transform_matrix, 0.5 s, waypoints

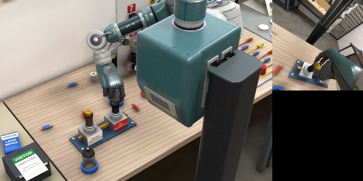R 408 -77 139, -1 1 -100, -96 28 1, 15, tips 16 32 123, 25 61 124, 1 63 125, -10 40 61, -21 40 55. Base. Camera -480 708 1136, 55 -55 -63, -71 -71 1
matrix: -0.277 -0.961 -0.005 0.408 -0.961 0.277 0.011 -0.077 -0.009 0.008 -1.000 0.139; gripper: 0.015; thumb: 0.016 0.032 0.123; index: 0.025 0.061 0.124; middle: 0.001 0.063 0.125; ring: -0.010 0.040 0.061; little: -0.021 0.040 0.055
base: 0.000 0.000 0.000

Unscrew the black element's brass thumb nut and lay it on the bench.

matrix: 0.746 -0.666 -0.006 0.408 -0.666 -0.746 0.003 -0.074 -0.006 0.002 -1.000 0.140; gripper: 0.002; thumb: 0.016 0.055 0.115; index: 0.021 0.051 0.121; middle: 0.006 0.051 0.119; ring: -0.010 0.042 0.056; little: -0.021 0.041 0.052
